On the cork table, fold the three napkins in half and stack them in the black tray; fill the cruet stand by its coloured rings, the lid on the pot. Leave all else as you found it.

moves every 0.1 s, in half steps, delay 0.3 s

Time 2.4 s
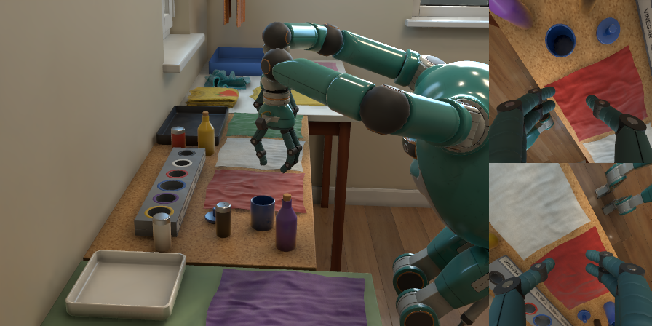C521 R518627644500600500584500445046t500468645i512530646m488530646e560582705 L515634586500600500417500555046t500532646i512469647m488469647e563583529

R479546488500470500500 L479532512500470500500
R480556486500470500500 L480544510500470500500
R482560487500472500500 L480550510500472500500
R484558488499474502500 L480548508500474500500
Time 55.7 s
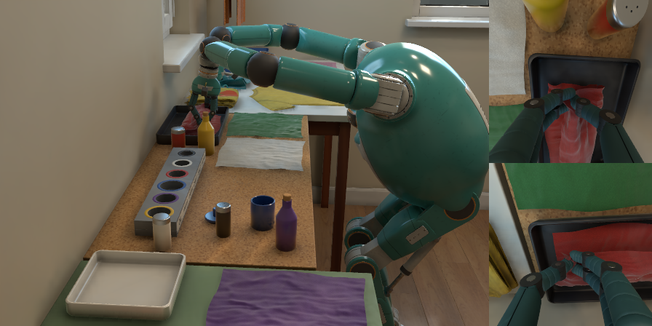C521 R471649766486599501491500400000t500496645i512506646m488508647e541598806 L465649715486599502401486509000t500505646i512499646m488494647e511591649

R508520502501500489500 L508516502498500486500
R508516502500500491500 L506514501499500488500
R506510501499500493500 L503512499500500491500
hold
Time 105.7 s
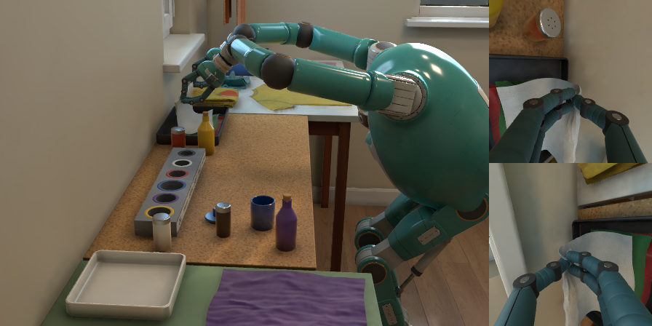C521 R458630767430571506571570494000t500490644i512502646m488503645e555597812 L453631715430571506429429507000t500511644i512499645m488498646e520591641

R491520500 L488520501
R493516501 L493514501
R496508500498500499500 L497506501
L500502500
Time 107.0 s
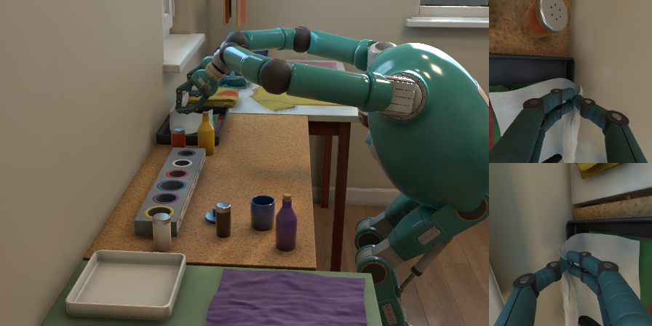C521 R454638768434575506575566493000t500490644i512502646m488503645e552601809 L450639715434575506425434507000t500511644i512499645m488498646e519595644

R513504500499500479500 L513506500499500479500
R513508500499500479500 L515508501499500479500
R513508500499500479500 L515508501499500479500
R513508500499500479500 L514508498499500479500
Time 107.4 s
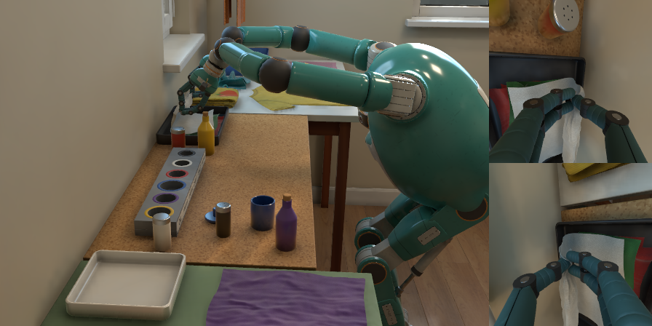C521 R457639768446584505584554493000t500490644i512502646m488503645e550600807 L452640716446584505416446507000t500511644i512499645m488498646e519595647

R516508499499502479500 L514508498499500479500
R516510499499502479500 L513512500499500479500
R513512500499500479500 L512512499497500479500
R513512500499500479500e489496477 L512512499497500479500
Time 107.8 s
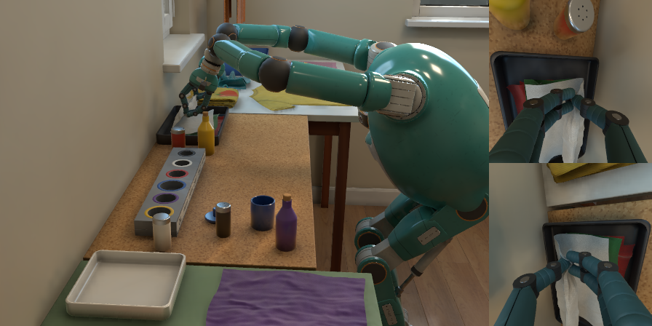C521 R461641768460591504591541492000t500490644i512502646m488503645e548599803 L456642715460591504409459508000t500511644i512499645m488498646e519595650

R512514499499500479500e487492472 L513512500499500479500
R512514499499500479500e489502473 L513514500499500479500
R512514499499500479500e488506470 L510514498499500479500
R511520501499500479500 L510520498498500481500
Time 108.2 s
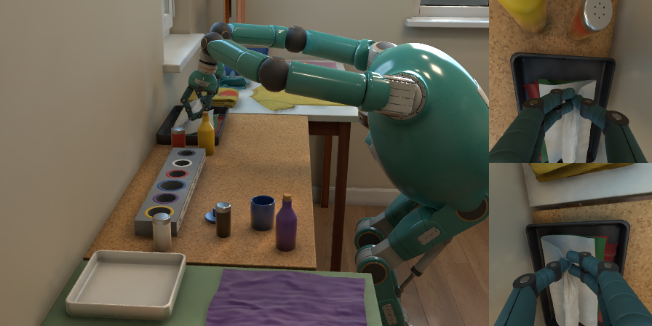C521 R464643768474597502596526491000t500490644i512502646m488503645e546599798 L459644715475597502404475509000t500511644i512499645m488498646e519597655

R506514501499500484500 L507514499499500484500
R507514499500500487500 L507516499500500487500
R505508498500500491500 L504508500500500491500
R503504499 L503504499
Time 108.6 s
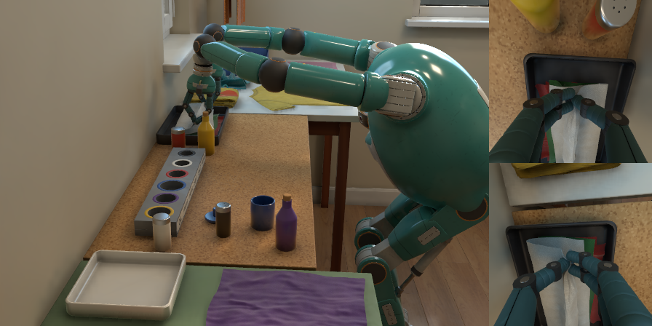C521 R467647767489599501599511491000t500490644i512502646m488503645e543599792 L462647715489599501401489509000t500511644i512499645m488498646e519598661

R500502500501500498500
hold
hold
hold
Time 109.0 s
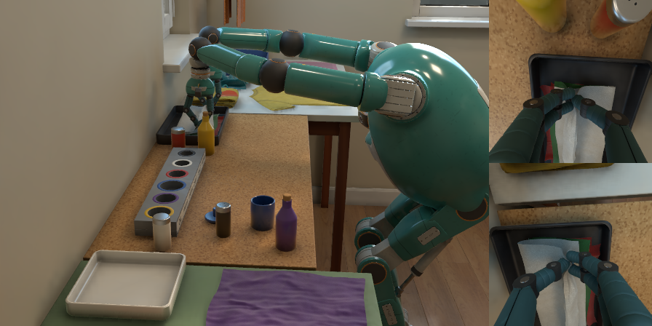C521 R468649767496600500600504491000t500490644i512502646m488503645e541601788 L463650715497600501400497509000t500511644i512499645m488498646e520600664

hold
R499502502 L502502501
R496504503499500502500 L502504501498500499500
R496508505 L504508502
R496508505501500503500 L505508503499500497500
R496508503501500503500 L505508503
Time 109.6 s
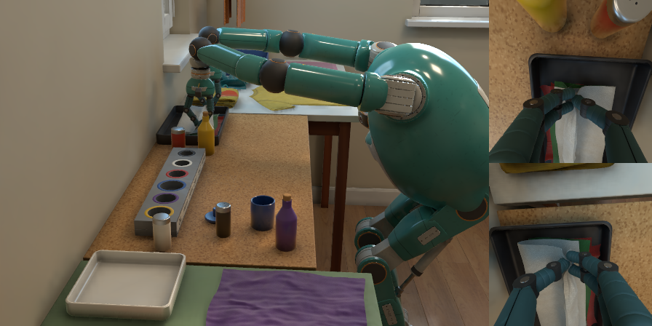C521 R468649767497600501600503491000t500490644i512502646m488503645e541601787 L464650715497600501400497509000t500511644i512499645m488498646e520600664

R496506503499500502500
L502502501
hold
hold
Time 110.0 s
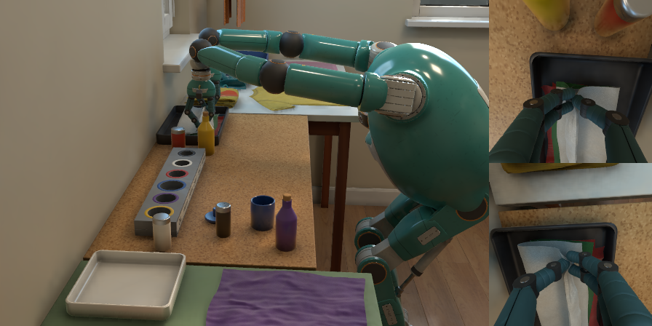C521 R467651768495600501599505491000t500490644i512502646m488503645e541601788 L465652715498600500400498509000t500511644i512499645m488498646e520600665

hold
Rt500508496i500495497m500495497 Lt500492496i500505497m500506497
Rt500499499i500505500m500505500 Lt500500499i500494500m500495500
Rt500489501i500517501m500516501 Lt500510501i500483501m500483501
Rt500485502i500520502m500519502 Lt500513501i500479501m500479501
Ri500517501 Lt500512501
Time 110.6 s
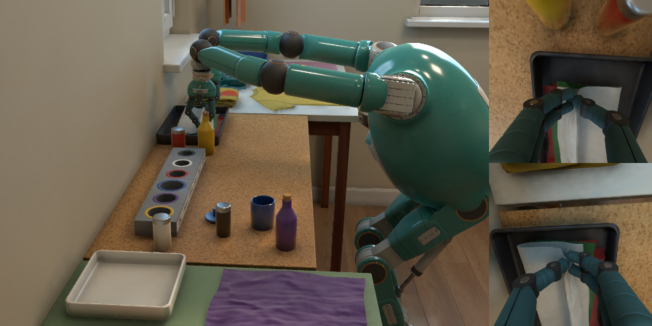C521 R467651768495600500599505491000t500490644i512502646m488503645e541602788 L465652716498600500400498509000t500511644i512499645m488498646e520601665

Ri500509500
Rt500498500i500503500m500503500
Lm500499500
hold
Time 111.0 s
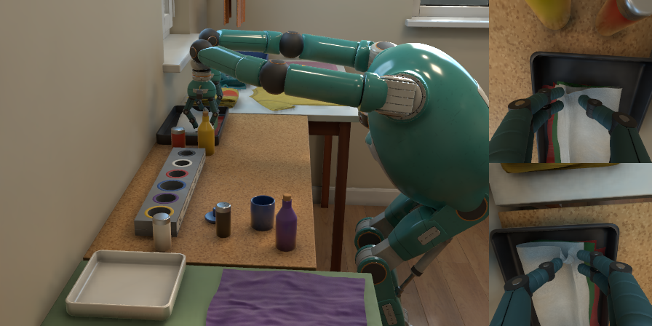C521 R467651768495600500599505491025t500478646i512520647m488520647e541602788 L465652715498600500400498509024t500522645i512481646m488480646e520601665

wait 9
R500492500 L500492500
R503482499501500503500 L501482498501500503500
R503472499500500504500 L504472500
R507464499500500504500 L507466499501500503500
R512458497501502503500 L510460498500500504500
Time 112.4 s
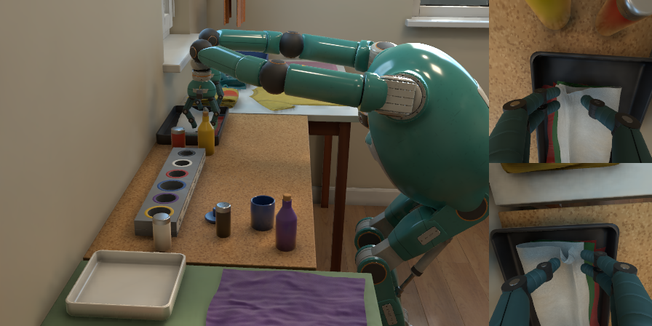C521 R467650768495600500599505491030t500476646i512523647m488523647e541601788 L465651715498600500400498509030t500524645i512477646m488477646e520600665

R518458495501504503500 L514458498
R526462492499506502500 L521462497
R535468492498506499500 L527468495
R536476490498506499500 L529476496
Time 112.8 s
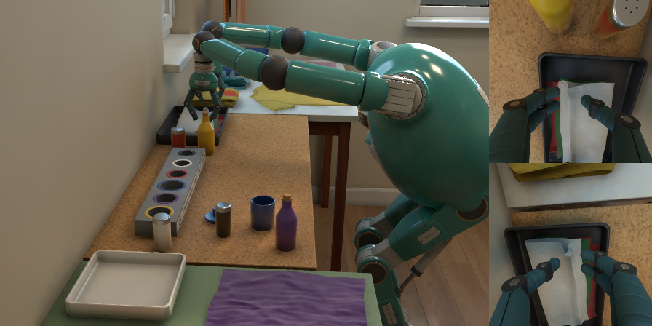C521 R468643768492600501599508491030t500476646i512523647m488523647e543598791 L466644715495600500401495509030t500524645i512477646m488477646e520596662

R534482489500504500500e513484524 L527482495
R528490493500504500500e514486522 L521488497
R520494496 L514494498
R510498498 L507498499
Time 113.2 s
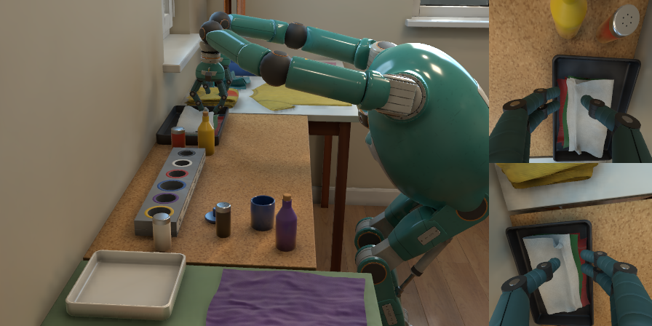C521 R475636766491600501599509486030t500476646i512523647m488523647e546595797 L471637714495600500401495509030t500524645i512477646m488477646e520593657

hold
hold
R512496499500504500500t500496500i500504500m500504500 L501492498500502500500t500505500i500495500m500495500
R525490499499510497500t500488500i500512500m500512500 L504484495501506498500t500513500i500487500m500487500
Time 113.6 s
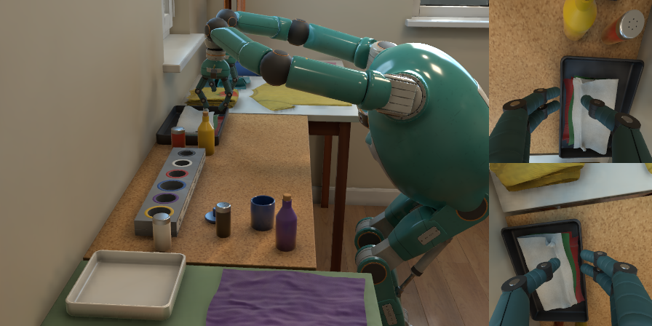C521 R480634765491600501598509484030t500476646i512523647m488523647e548593800 L475635714495600500401495509030t500524645i512477646m488477646e520592654

R541484502499516497500t500480500i500520500m500520500 L506476492501510498500t500520500i500480500m500480500
R552480502499520497500m500517500 L505472489499512497500
R563478503497522496500 L503468484500514496500i500490500
R568480501497524496500 L503470479500516496500
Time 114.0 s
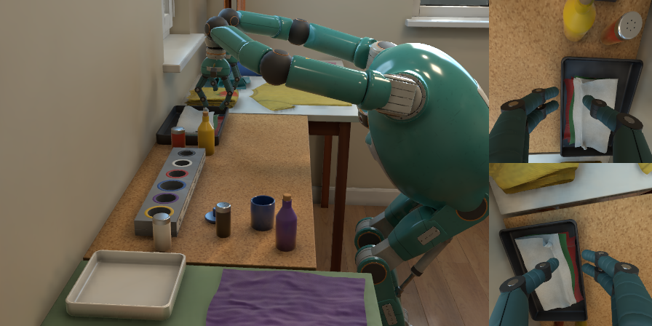C521 R482633765492600501598508481038t500472646i512527647m488527647e549593802 L475634713495600501401495511040t500529645i512472646m488472647e520591654

R572484503497526496500e532488540 L501480474498518495500
R573486504498526495500t500499500i500501500e535488539 L499490473499518497500
R575488505498526495500e534490536 L495498469499518497500
R574490502499526497500e535488534 L493500463500520500500
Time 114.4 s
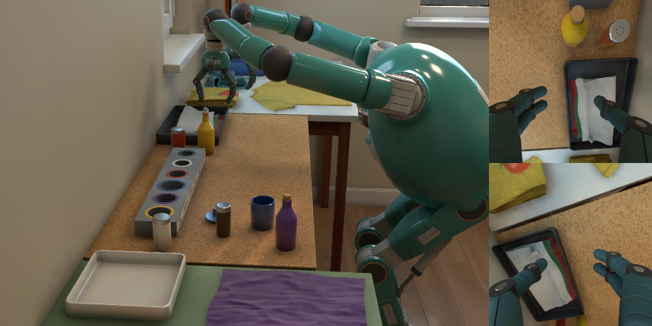C521 R495629765493600501593506465070t500456646i512543647m488543647e555591810 L476627710498600501402498521071t500545645i512457646m488457647e521588652

R574492502499526497500e536488532 L491500458500520500500
R574494502498526495500e535490530 L489502453500520500500
R575496505498524495500 L486504449500520500500
R573494506500524496500 L485500448500520500500
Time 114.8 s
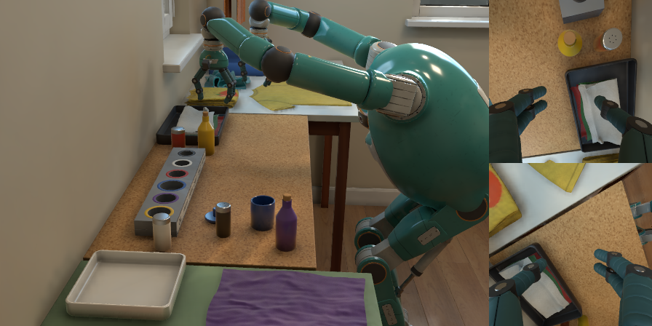C521 R512627765496600501585504447071t500455646i512543647m488543647e562588818 L475626703500600500406500535071t500545645i512456646m488457646e521588647

R566496505499522497500 L485500448500518500500
R558498503499520497500 L484502450500516500500
R547498503499516497500 L486502460500512500500
R534498503499512497500 L490500471500508500500
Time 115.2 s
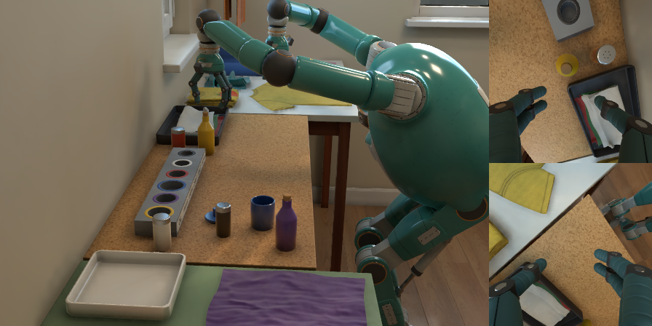C521 R528625766498600501573502432071t500455646i512543647m488543647e571586825 L472626692500600501413500549071t500545645i512456646m488457646e521589639

R517500501 L494500484
hold
hold
hold
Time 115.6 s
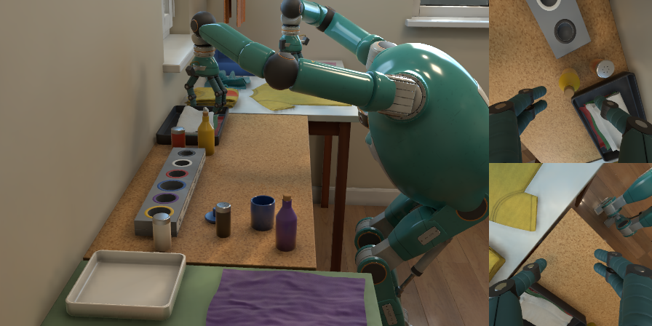C521 R539625766499600500564500423071t500455646i512543647m488543647e576585828 L469626684500600501418500557071t500545645i512456646m488457646e521589634

L502506501
L501514503
L500524500
L500530500
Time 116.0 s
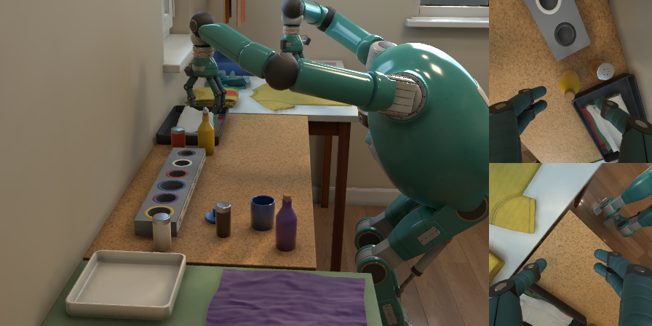C521 R540625766500600500564500423071t500455646i512543647m488543647e577585828 L469627683500600501418500557071t500545645i512456646m488457646e521590634

L500536500497500501500
L500538500
L499540502
L500538500
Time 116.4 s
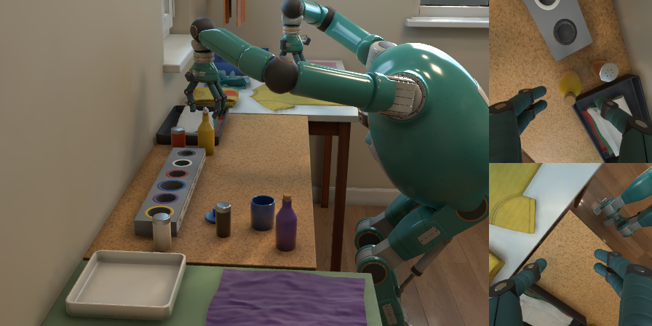C521 R540625766500600500564500423071t500455646i512543647m488543647e577585828 L469631683500600501418500557071t500545645i512456646m488457646e521592633

L500538500
L500532500
L500526500
L500516500
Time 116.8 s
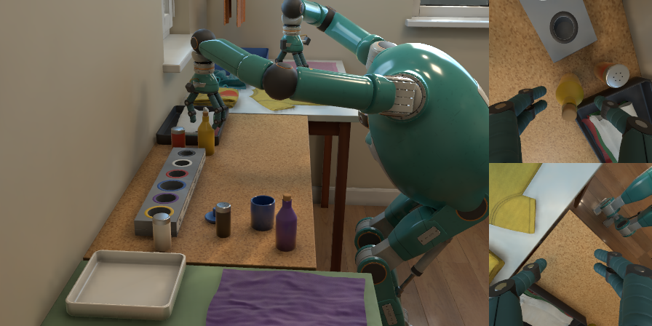C521 R540625766500600500564500423071t500455646i512543647m488543647e577585828 L469640683500600499418500557071t500545645i512456646m488457646e521596631

L500508500
hold
hold
hold
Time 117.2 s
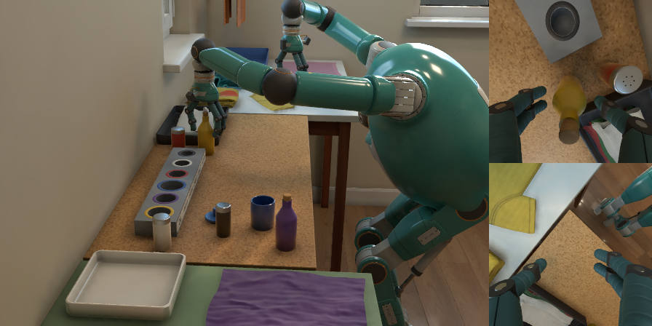C521 R540625766500600500564500423071t500455646i512543647m488543647e577585828 L469645683500600499418500557071t500545645i512456646m488457646e520599630

Lt500495500i500505500m500505500
hold
Lt500495500i500505500m500505500
Lt500495500i500505500m500505500
Lt500495500i500505500m500505500
Lt500495500i500505500m500505500
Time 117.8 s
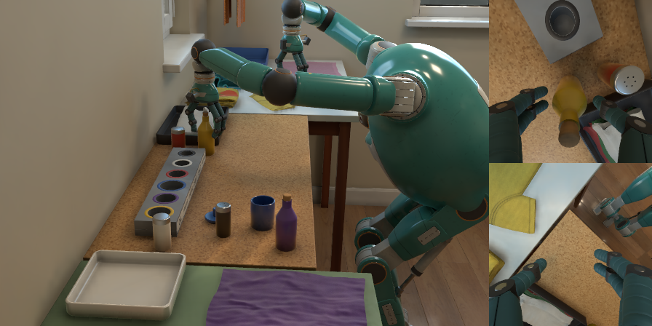C521 R540625766500600500564500423071t500455646i512543647m488543647e577585828 L469646683500600499418500557065t500542645i512459646m488460646e520599630

Lt500495500i500505500m500505500
Lt500495500i500505500m500505500
Lt500495500i500505500m500505500
Lt500495500i500505500m500505500
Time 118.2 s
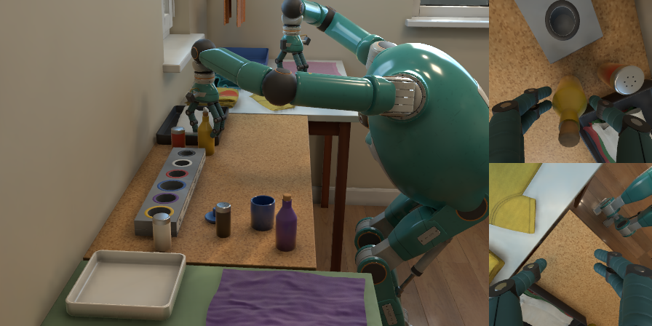C521 R540625766500600500564500423071t500455646i512543647m488543647e577585828 L469646683500600499418500557054t500536645i512465647m488465647e520599630

Lt500499500i500505500m500501500
Li500501500
Lt500491498i500506499m500507499
Lt500482495i500512497m500514497
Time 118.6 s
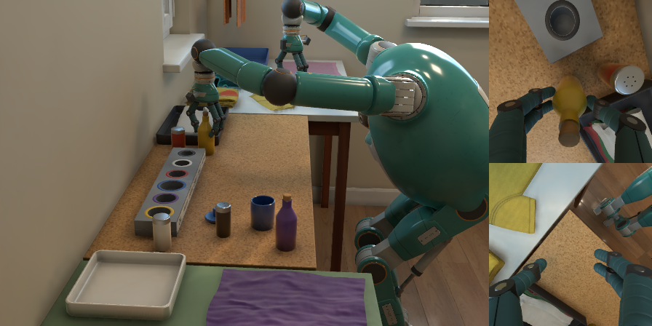C521 R540625766500600500564500423071t500455646i512543647m488543647e577585828 L469646683500600499418500557043t500530645i512471647m488470647e520599630

Lt500477493i500517495m500518495
Lt500479493
Lt500478493i500517495m500518495
L500500500
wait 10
L500492500
L500480500500498500500
L502466501
L502458501500496500500
L503450499500494500500
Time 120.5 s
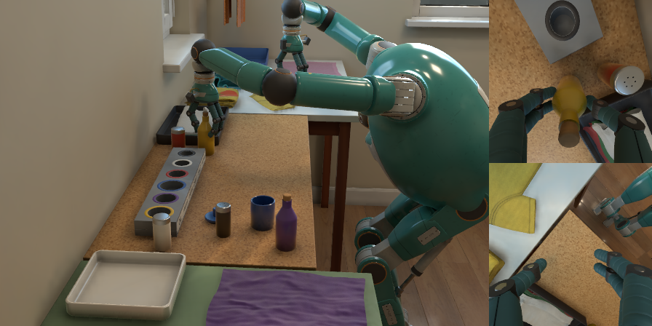C521 R540625766500600500564500423071t500455646i512543647m488543647e577585828 L469645683500600499418500557041t500529645i512472646m488471646e520599630

L505450498500490500500
L508460493500482500500
L510476487500476500500
L516486476500474500500
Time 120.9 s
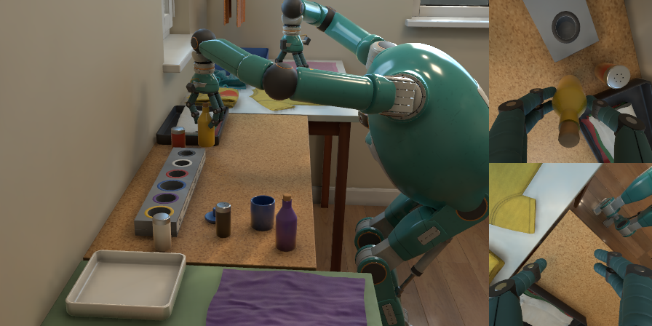C521 R540625766500600500564500423071t500455646i512543647m488543647e577585828 L469637683500600499416500555041t500529645i512472646m488471646e521595632

L520488467500472500500e514490460
L525492461501474498500e518490453
L527492457501476498500
L527496453500478500500
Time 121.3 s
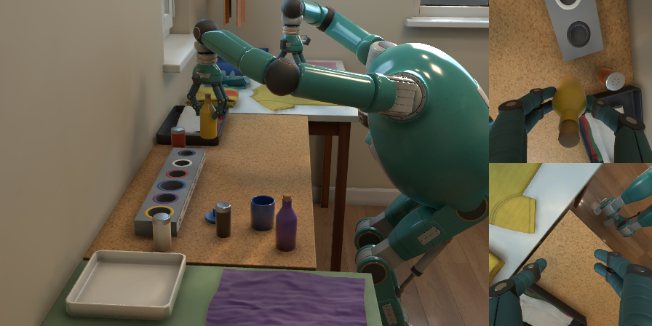C521 R540625766500600500564500423071t500455646i512543647m488543647e577585828 L472631680500600499409500540041t500529645i512472646m488471646e522592629

L526496455500480500500
L524496458500482500500
L522496464500484500500
L517498473501488498500
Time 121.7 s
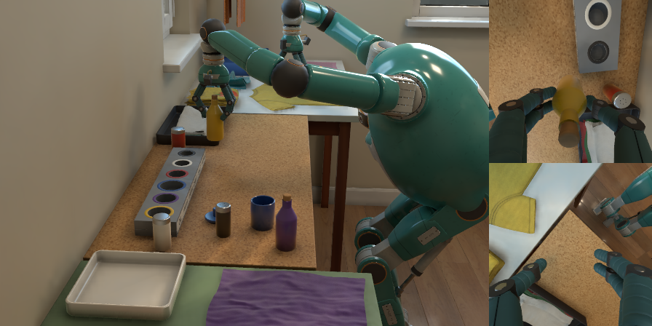C521 R540625766500600500564500423071t500455646i512543647m488543647e577585828 L477630671500600500403500523041t500529645i512472646m488471646e526590618

L511498481501492498500
L505498489
hold
hold
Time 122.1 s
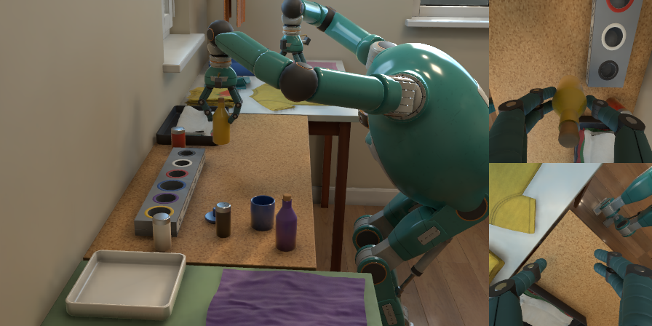C521 R540625766500600500564500423071t500455646i512543647m488543647e577585828 L482629663500600500401500511041t500529645i512472646m488471646e530590609

hold
B501503500
B504508500
B506515500
B508520500
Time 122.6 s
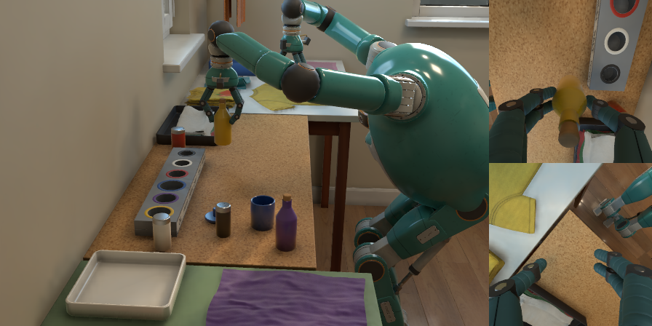C521 R540625766500600500564500423071t500455646i512543647m488543647e577585828 L483629661500600500400500509041t500529645i512472646m488471646e531590608

B510525500
B512529500
R500500500 B513532500
B514534500
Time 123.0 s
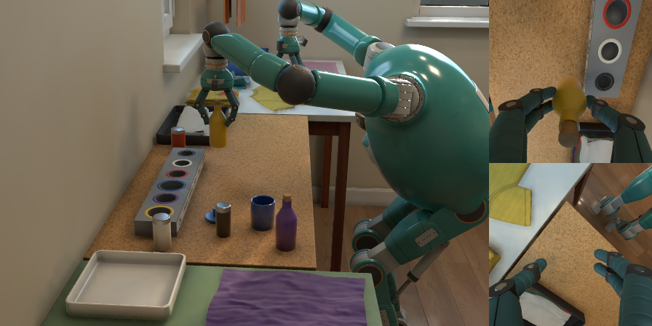C521 R536625760500600500564500423071t500455646i512543647m488543647e573585823 L479629655500600500400500509041t500529645i512472646m488471646e528590603

B514536501
B514536501
B514534500
B513532500
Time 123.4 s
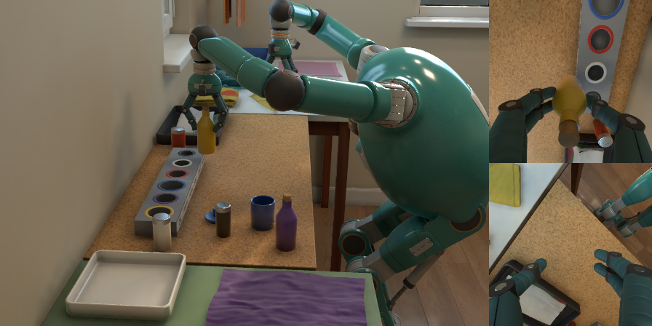C521 R528625747500600500564500423071t500455646i512543647m488543647e566585811 L470629642500600500400500509041t500529645i512472646m488471646e520590591

B512529500
B511525500
B509521500
B506516500
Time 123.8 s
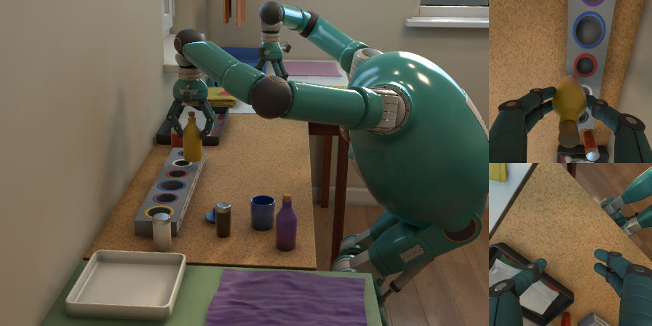C521 R519625733500600500564500423071t500455646i512543647m488543647e557585797 L462629628500600500400500509041t500529645i512472646m488471646e512590576

B504510500
hold
hold
hold
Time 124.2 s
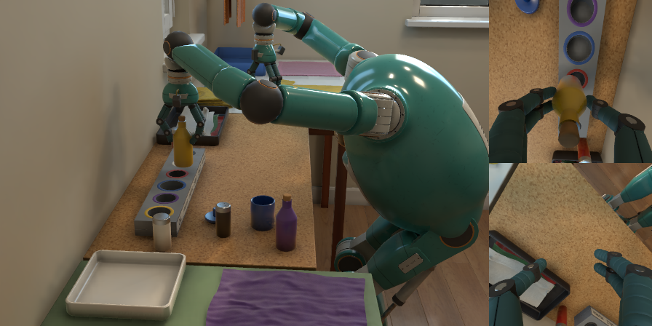C521 R514625725500600500564500423071t500455646i512543647m488543647e552585788 L457630620500600500400500509041t500529645i512472646m488471646e506590568

hold
hold
L499498488
L497498479
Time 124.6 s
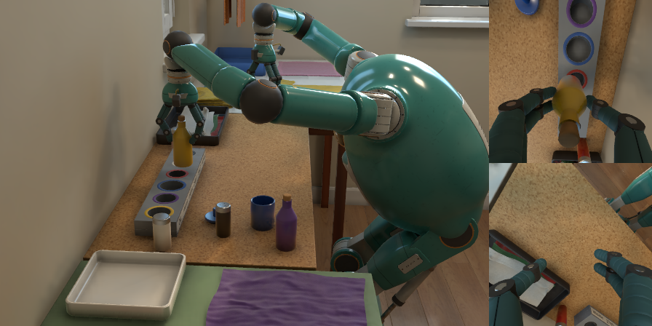C521 R514625725500600500564500423071t500455646i512543647m488543647e551585787 L457629620500600500400500509041t500529645i512472646m488471646e506590567

L495498464
L492500452
L490500442
L490500438
